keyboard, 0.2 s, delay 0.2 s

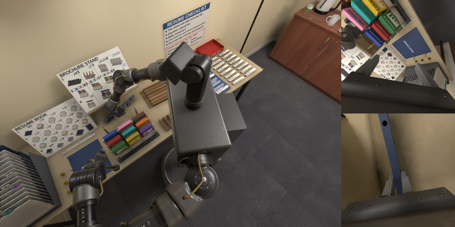R -468 1145 696, -29 76 58, 60 61 -51, 17. L -400 829 185, -39 83 40, -33 28 -90, 98. Base. Camera 1184, -3 87 49, 100 3 0

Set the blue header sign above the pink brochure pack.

R> d14 r15 s24 k4 e2 l4 x9
